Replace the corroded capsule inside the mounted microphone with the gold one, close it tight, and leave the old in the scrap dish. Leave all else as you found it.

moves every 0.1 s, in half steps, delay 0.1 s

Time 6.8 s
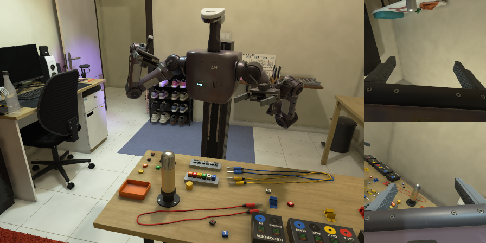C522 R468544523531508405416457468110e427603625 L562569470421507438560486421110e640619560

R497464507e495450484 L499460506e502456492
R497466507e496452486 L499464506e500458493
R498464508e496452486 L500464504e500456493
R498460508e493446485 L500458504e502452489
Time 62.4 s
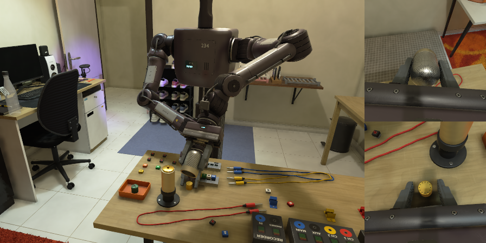C522 R509649446481571432404500528044e462593554 L508596398465560428412504546048e600518478

hold
R499498503498500501460
R499498503498500501460
R498496501498500501460
hold
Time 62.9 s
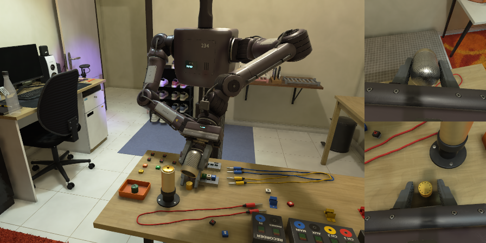C522 R509649447480571432404500528044e462593554 L508596398465560428412504546048e600518478

R497498502500500500460
hold
hold
R499498503
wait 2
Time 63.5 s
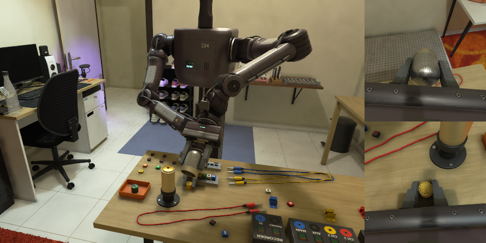C522 R509649447481571432404500527024e462593554 L508596398465560428412504546048e600518478

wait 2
R498484501
R498458501
R493432497
R487418494498498501500
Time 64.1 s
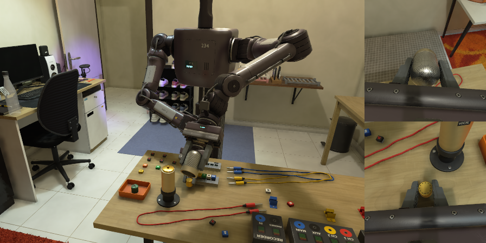C522 R509643447481571432404500527024e461593553 L508596398465560428412504546048e600518478

R476412485498494501500
R462410474498488501500e507504503
R454412470498486501500e516508506
R452414469498486501500
